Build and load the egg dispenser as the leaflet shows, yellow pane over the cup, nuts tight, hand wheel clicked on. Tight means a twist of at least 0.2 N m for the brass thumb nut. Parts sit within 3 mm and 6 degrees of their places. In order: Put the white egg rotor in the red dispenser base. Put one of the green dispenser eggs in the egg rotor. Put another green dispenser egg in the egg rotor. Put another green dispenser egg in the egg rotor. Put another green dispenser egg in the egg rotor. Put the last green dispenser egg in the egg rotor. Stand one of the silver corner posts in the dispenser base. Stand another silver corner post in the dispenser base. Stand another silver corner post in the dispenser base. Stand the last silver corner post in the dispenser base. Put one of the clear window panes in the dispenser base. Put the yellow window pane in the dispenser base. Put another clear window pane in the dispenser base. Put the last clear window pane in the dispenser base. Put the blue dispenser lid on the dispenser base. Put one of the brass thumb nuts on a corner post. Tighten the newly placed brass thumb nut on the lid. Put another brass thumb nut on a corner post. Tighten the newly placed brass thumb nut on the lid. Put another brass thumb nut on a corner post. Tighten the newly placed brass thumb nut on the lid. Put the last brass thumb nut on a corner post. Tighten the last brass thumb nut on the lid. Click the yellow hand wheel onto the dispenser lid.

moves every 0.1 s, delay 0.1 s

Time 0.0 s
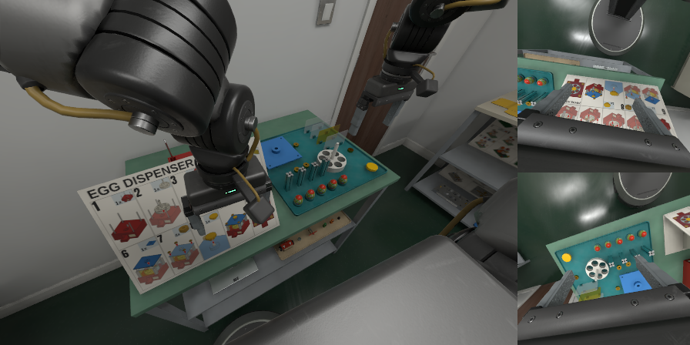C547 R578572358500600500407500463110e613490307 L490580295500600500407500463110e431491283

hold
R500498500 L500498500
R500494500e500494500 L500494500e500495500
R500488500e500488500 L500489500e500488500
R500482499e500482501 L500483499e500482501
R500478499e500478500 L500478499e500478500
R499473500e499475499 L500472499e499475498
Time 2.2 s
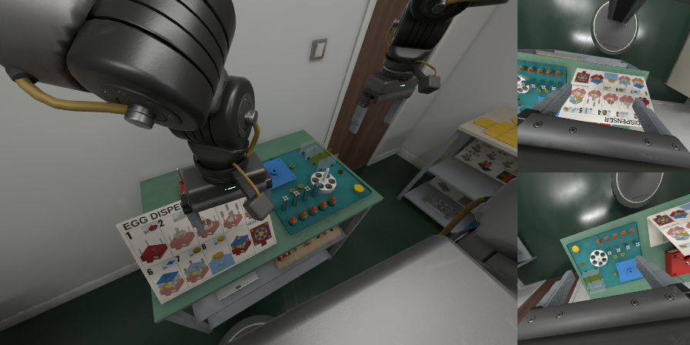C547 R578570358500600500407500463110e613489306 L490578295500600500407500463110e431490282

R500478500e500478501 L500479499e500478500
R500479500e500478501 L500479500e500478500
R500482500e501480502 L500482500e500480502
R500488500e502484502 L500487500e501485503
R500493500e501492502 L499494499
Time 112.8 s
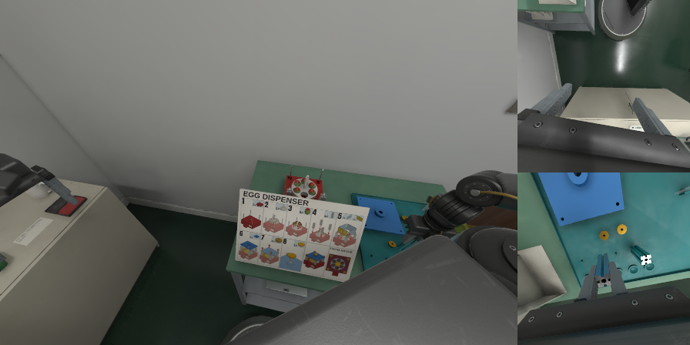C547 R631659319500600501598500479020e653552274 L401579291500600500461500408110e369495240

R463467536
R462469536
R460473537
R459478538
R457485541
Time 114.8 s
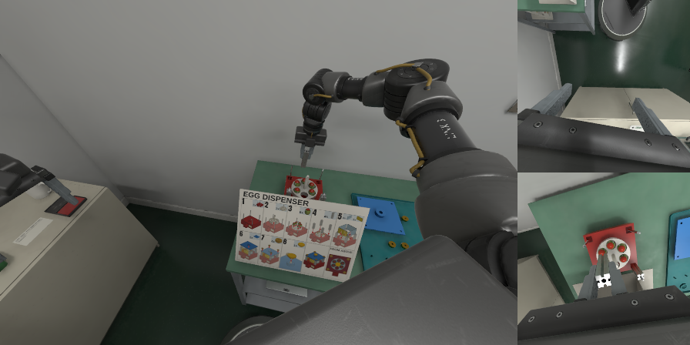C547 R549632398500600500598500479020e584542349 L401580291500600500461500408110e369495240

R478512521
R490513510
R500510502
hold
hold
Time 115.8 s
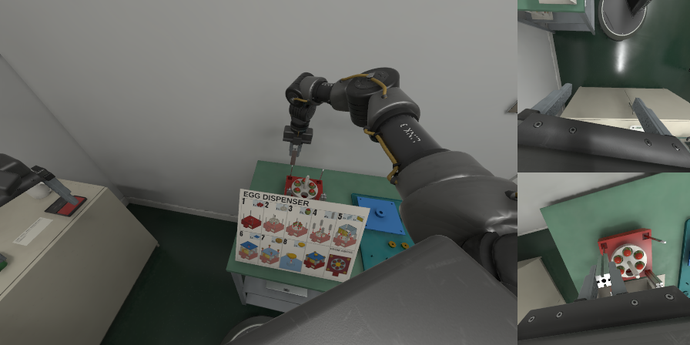C547 R542637405500600500598500479020e567548352 L401580291500600500461500408110e369495240

hold
hold
R500502500
R500505501
R500507501
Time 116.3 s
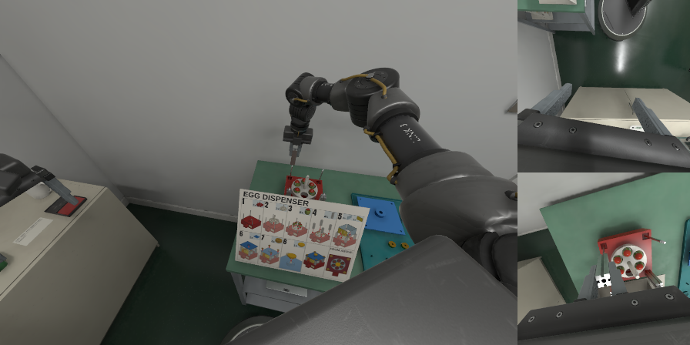C547 R542637405500600500598500479020e567548352 L401580291500600500461500408110e369495240

R500507500
R500507499
R500506499
hold
hold
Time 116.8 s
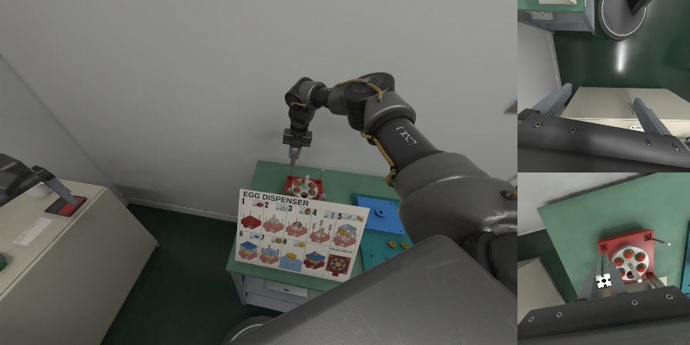C547 R542641405500600500598500479020e566550352 L401580291500600500461500408110e369495240

hold
R500505500
R500511500
R500523500
R500532500
R500539499
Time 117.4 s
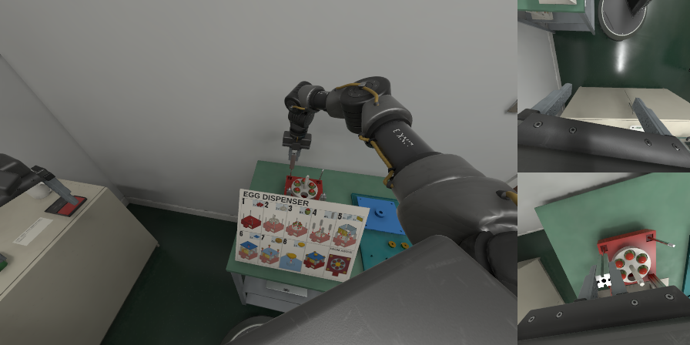C547 R542645405500600500598500479020e565553352 L401580291500600500461500408110e369495240

R500539500
R500531500
R500522500
R500513500
R500508499
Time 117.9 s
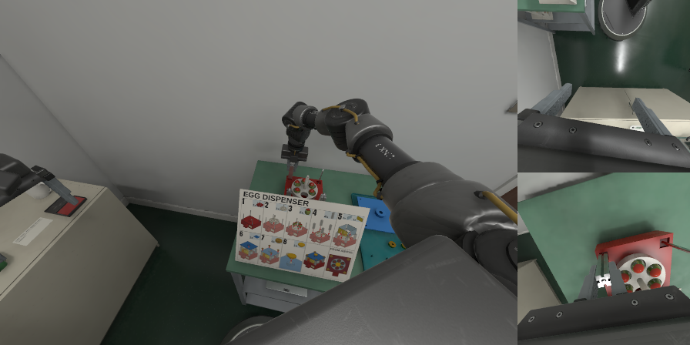C547 R542661405500600500598500479020e559565351 L401580291500600500461500408110e369495240

R500504500
hold
hold
hold
R501502500501500498500
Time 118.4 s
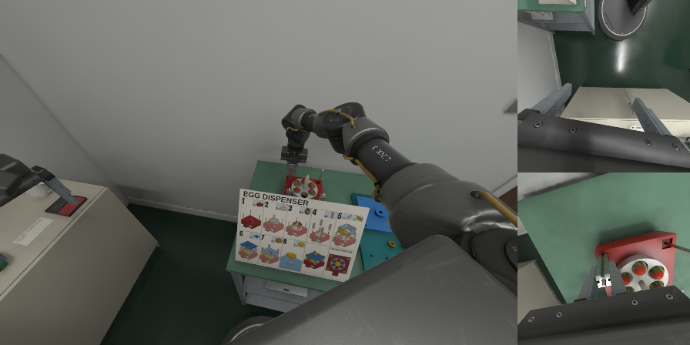C547 R542663406500600500598500479020e558567351 L401580291500600500461500408110e369495240

R501501500
R500501500501500500500
R499500500500500503500
R500499499498500502500
R500499498496500500500
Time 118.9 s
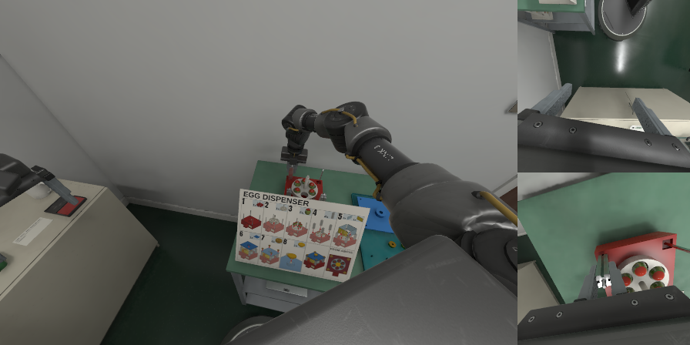C547 R542663405500600501598500479020e560566351 L401580291500600500461500408110e369495240

R500499499498500499500
R499499499501500499500
R500500499
R500501500
hold
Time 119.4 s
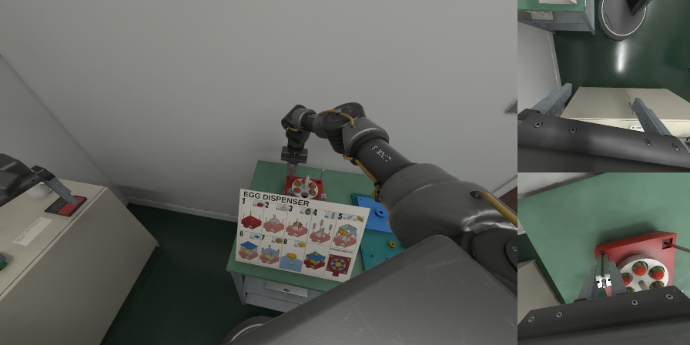C547 R542663405501600500598500479020e559567351 L401580291500600500461500408110e369495240

hold
hold
hold
hold
R500502500
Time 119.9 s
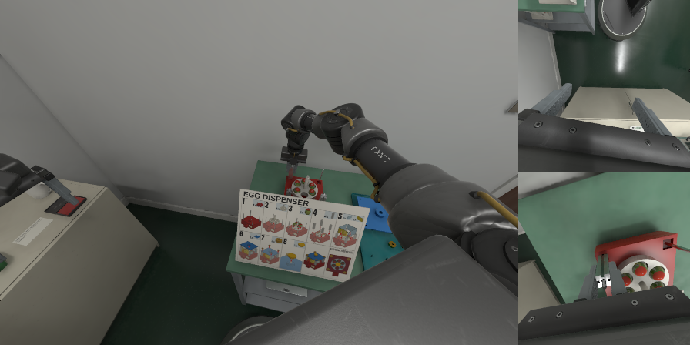C547 R542664405500600500598500479020e558568351 L401580291500600500461500408110e369495240

R500504500500500500510
hold
hold
hold
hold
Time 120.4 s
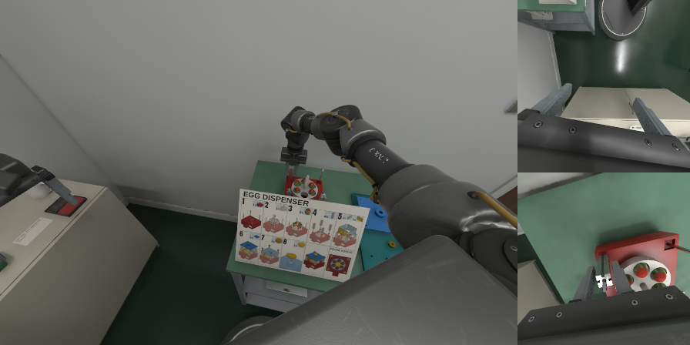C547 R542665405500600500598500479030e557569351 L401580291500600500461500408110e369495240

hold
hold
R500494500
R500485500
R500470500
R503459497
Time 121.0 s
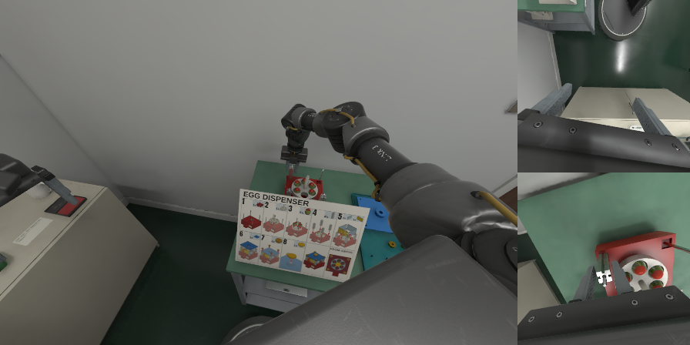C547 R542661405500600500598500479030e558567351 L401580291500600500461500408110e369495240

R513457488
R526463477500500500504
R538478468e567475490
R545492462e568485485
R548501459e565492480
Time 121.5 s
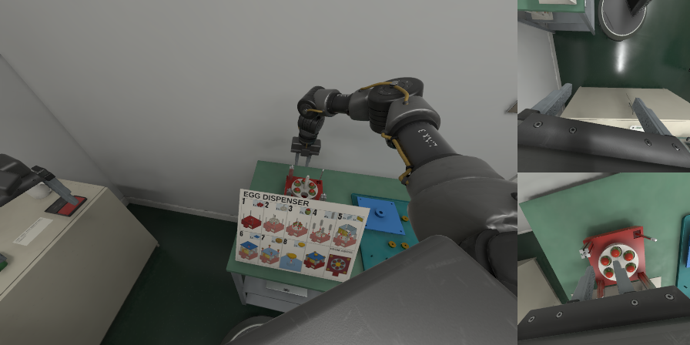C547 R552645396501600501598500479034e580552350 L401580291500600500461500408110e369495240

R548502459
R547501459
R546501460
R546501459
R546501460
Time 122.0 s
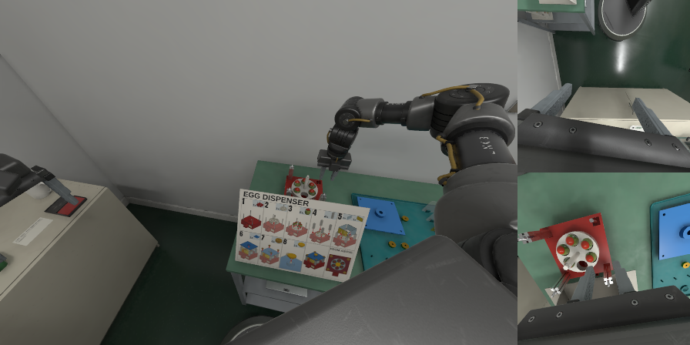C547 R573645378500600501598500479034e610550338 L401580291500600500461500408110e369495240

R547502459
R547502460
R547501459
R546501460
R546501460
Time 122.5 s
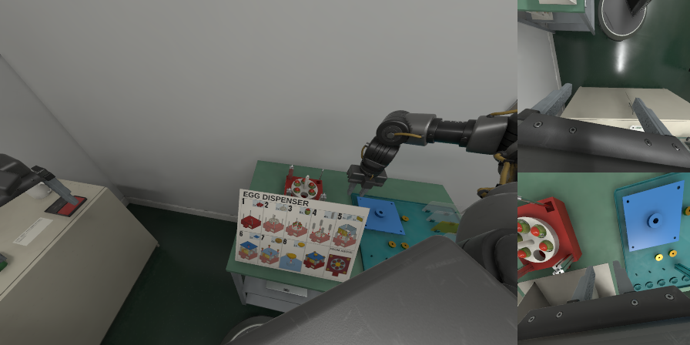C547 R598646356500600501598500479034e633551318 L401580291500600500461500408110e369495240

R546502460
R546504460
R546507460
R546510460e520509446
R545513461e517506447
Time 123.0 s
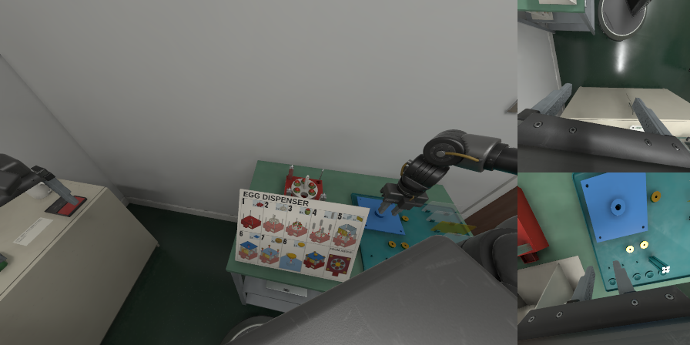C547 R620648336500600500598500479034e648554292 L401580291500600500461500408110e369495240

R544516462e513502451
R546517460e510498453
R545516461e507500456
R544516462e505500458
R540519466e502503469
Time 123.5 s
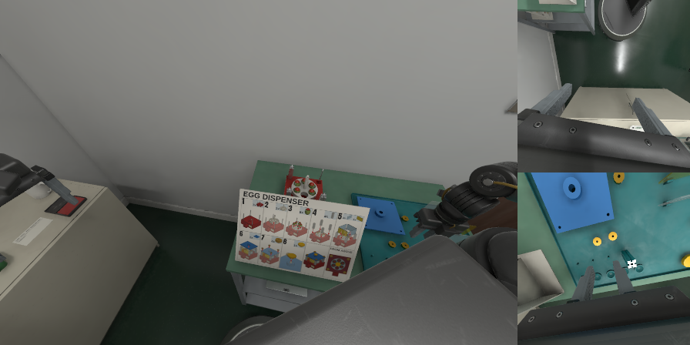C547 R642656317500600500598500479034e654556268 L401580291500600500461500408110e369495240

R534522470e501504477
R520520483
R510518491
R502509499
R500504500
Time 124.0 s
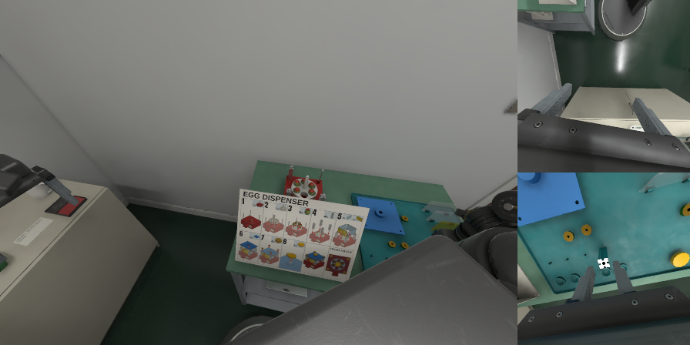C547 R653665307500600500598500479034e654558259 L401580291500600500461500408110e369495240

hold
hold
R500506500
R500513501
R500522502
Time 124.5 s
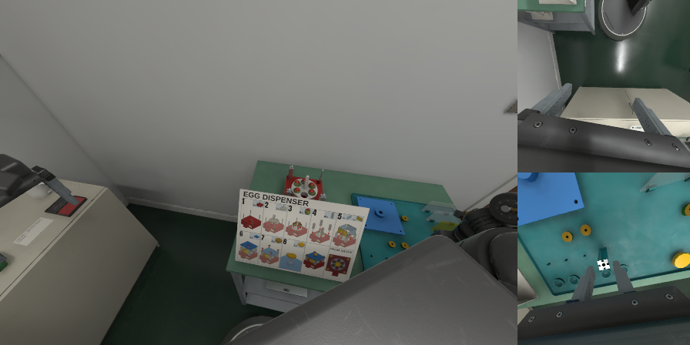C547 R654667307500600500598500479034e655558260 L401580291500600500461500408110e369495240

R500528501e498511515
R500526501e498511513
R500518500e498509508
R500508500
hold
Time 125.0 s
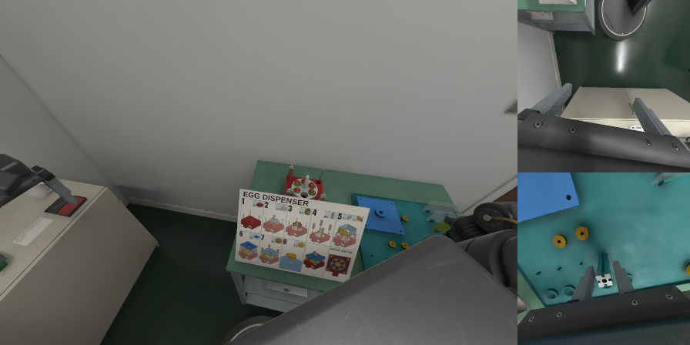C547 R653678308500600500598500479034e654562266 L401580291500600500461500408110e369495240

hold
R499500500500500500466
R500500500
R500500500
hold
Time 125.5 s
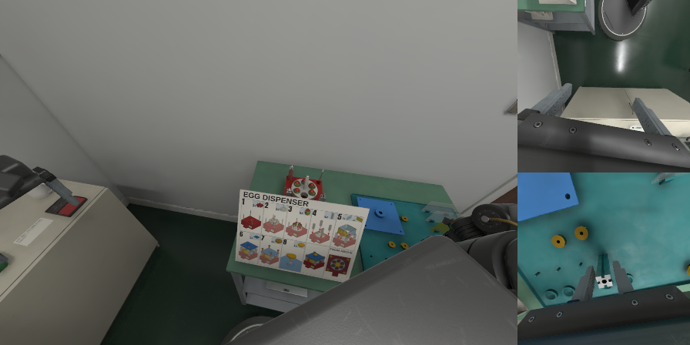C547 R654679308500600500598500479026e654563266 L401580291500600500461500408110e369495240

hold
hold
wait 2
R500493500
R499485501
R493473507
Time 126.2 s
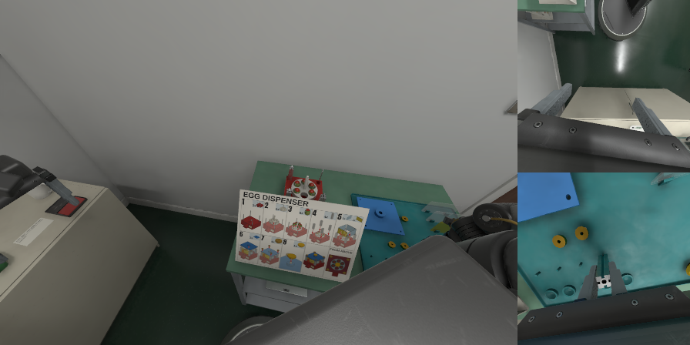C547 R654677308500600500598500479020e654563266 L401580291500600500461500408110e369495240

R486465516e501491498
R475467528e500493511
R467474538e497498529
R461480544
R460481547
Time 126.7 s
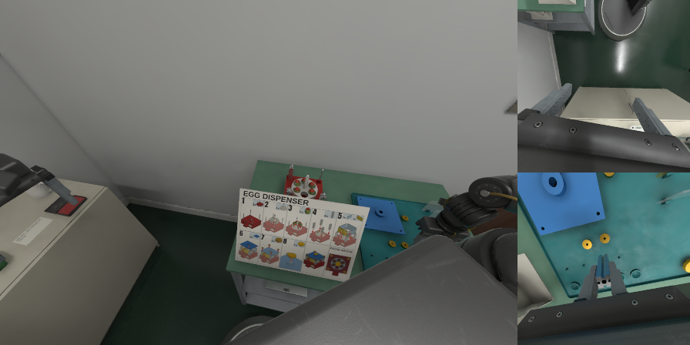C547 R644663319501600500598500479020e654558269 L401579291500600500461500408110e369495240

R460483546
R460482545
R461481543
R461481544500499501500
R461481545
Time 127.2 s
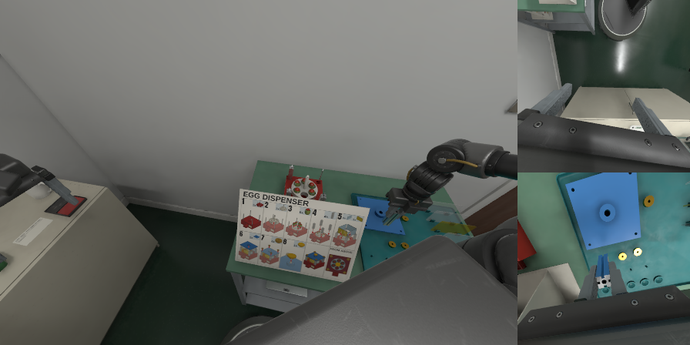C547 R624654341500600500598500479020e648555291 L401580291500600500461500408110e369495240

R461482544
R460482545e471487548 Le500500500
R461482544
R461480545
R461481543
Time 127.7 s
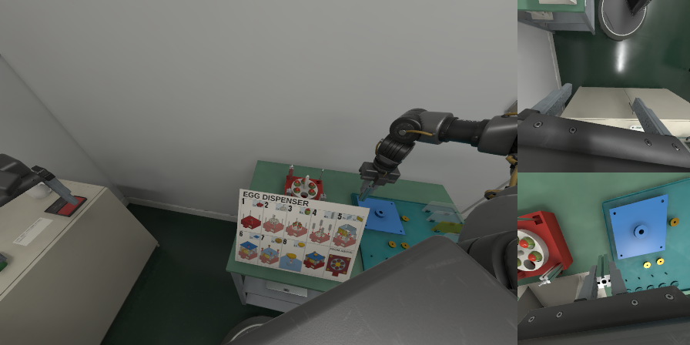C547 R605645363499600500598500480020e636550314 L401580291500600500461500408110e369495240

R461482543
R461482544
R461482545
R462483544501500499500
R464487541
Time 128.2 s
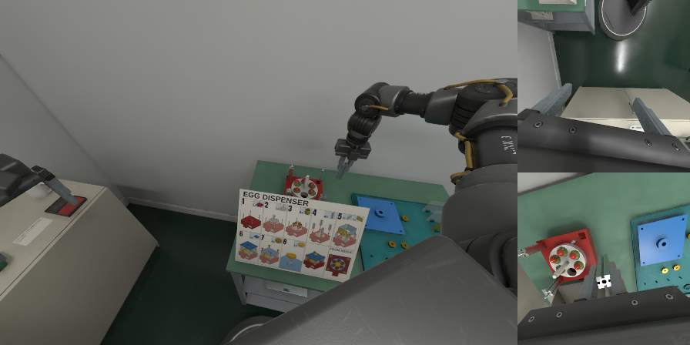C547 R587636385499600500598500480020e616546334 L401580291500600500461500408110e369495240

R467492536e450495526
R479502523
R490509511
R499510502
hold
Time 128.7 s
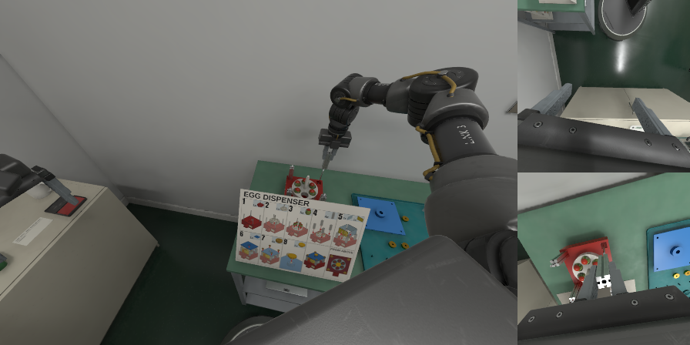C547 R576636398501600500598499480020e598545344 L401580291500600500461500408110e369495240

hold
hold
hold
hold
hold
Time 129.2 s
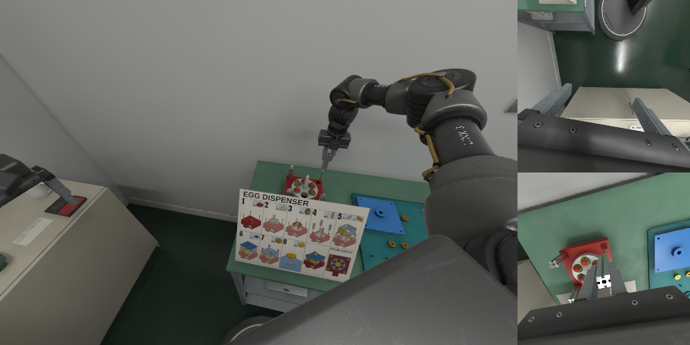C547 R576637398500600501598500480020e597546344 L401580291500600500461500408110e369495240

hold
hold
hold
R500502501
R501504502499501500500
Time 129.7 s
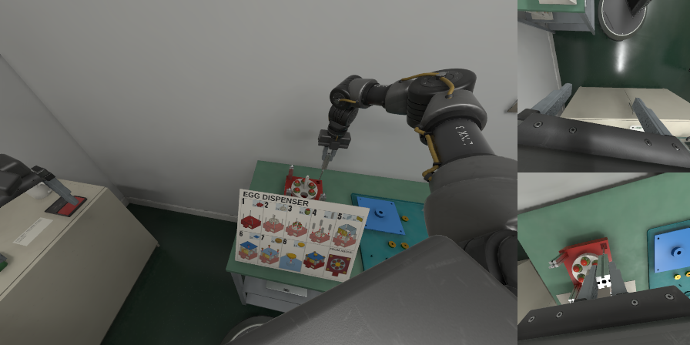C547 R576637398500600501598500480020e597546344 L401580291500600500461500408110e369495240

R501507502
R501508501
R500507500
R500505500
hold
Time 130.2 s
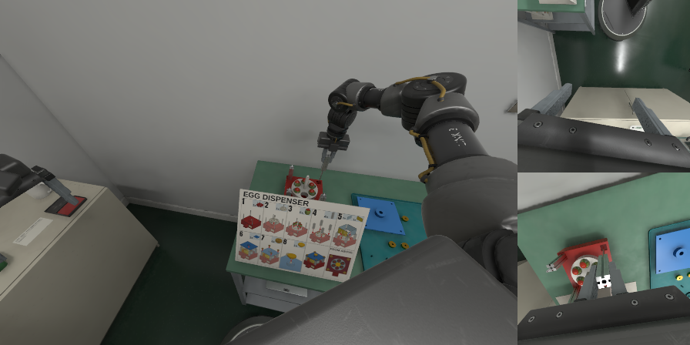C547 R576640398500600499598500479020e595548345 L401580291500600500461500408110e369495240

R500501499
hold
hold
hold
R500505500
R500511500
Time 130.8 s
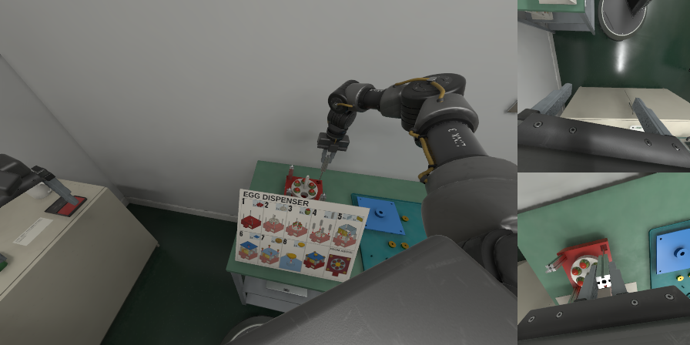C547 R576641398500600500598500479020e595548345 L401580291500600500461500408110e369495240

R500523500
R500532500
R500539499
R500538500
R500531500
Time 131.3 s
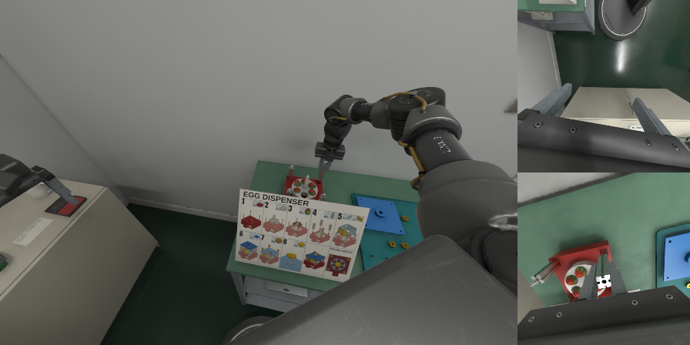C547 R576655398500600499598500479020e593556346 L401580291500600500461500408110e369495240

R500522500
R499513499
R500508499
hold
hold
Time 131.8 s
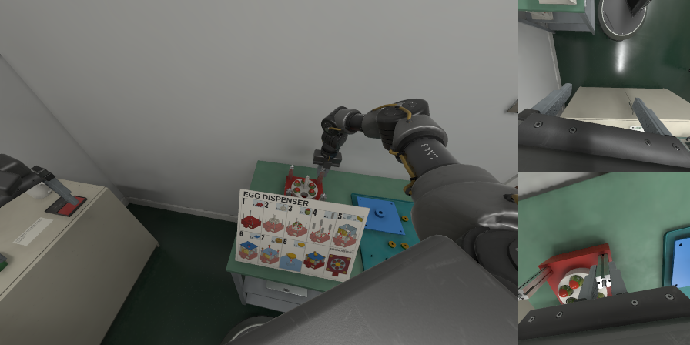C547 R576663399500600500598500479020e590562347 L401580291500600500461500408110e369495240

R500504500
hold
hold
R500502500501500499500
R501501500502500499500
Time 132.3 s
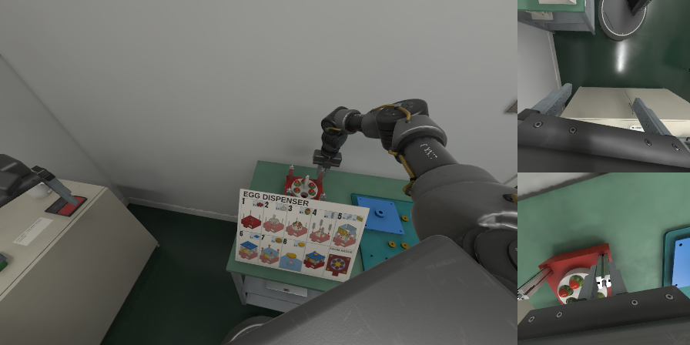C547 R576663399500600500598500479020e590563347 L401580291500600500461500408110e369495240

R500501501502500501500
R499500500500500504500
R499499499498500502500
R500499498496500499500
R500499499498500499500
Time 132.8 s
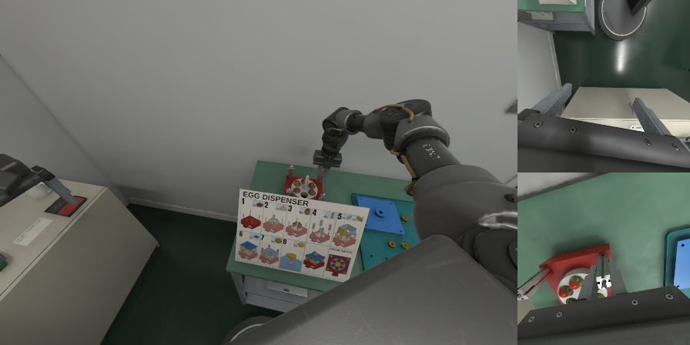C547 R576663398499600500598501479020e591563346 L401580291500600500461500408110e369495240

R500499499501500500500
R500500500
hold
R500501500
hold
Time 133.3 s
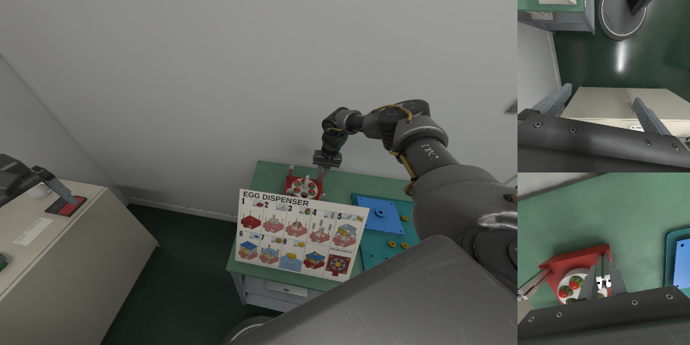C547 R576663399499600500598501479020e590563347 L401580291500600500461500408110e369495240

hold
hold
hold
R500502500500500500500
R500504500500500500510
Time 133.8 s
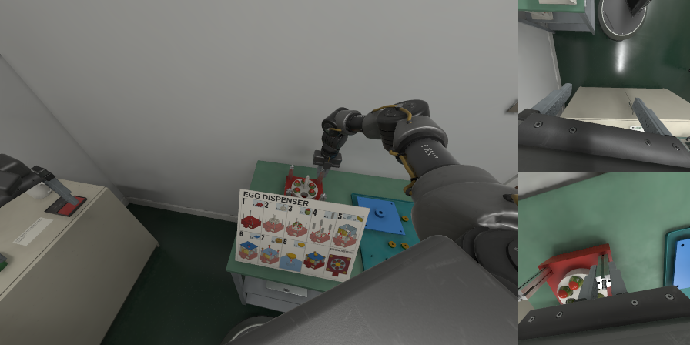C547 R576664398500600500598500479020e590563346 L401580291500600500461500408110e369495240

R500504500
hold
hold
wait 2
R500494499
R500486500
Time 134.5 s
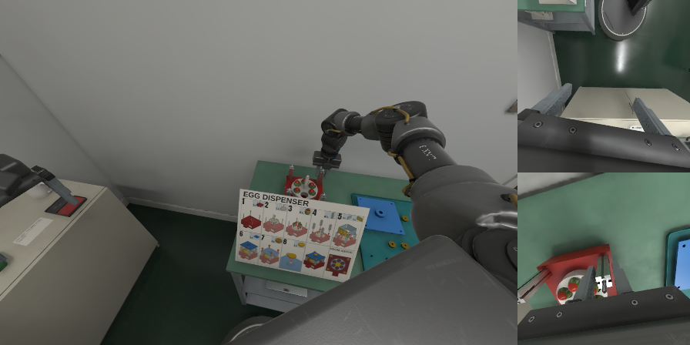C547 R576665399500600500598500479030e589564347 L401580291500600500461500408110e369495240

R500470500
R500458500
R500450499
R500452499
R500463500
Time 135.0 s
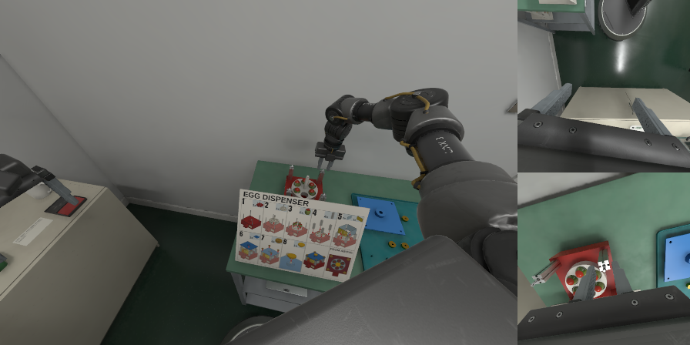C547 R576650398500600500598500479030e595554346 L401580291500600500461500408110e369495240

R500476500
R500490500
hold
R500500500
hold
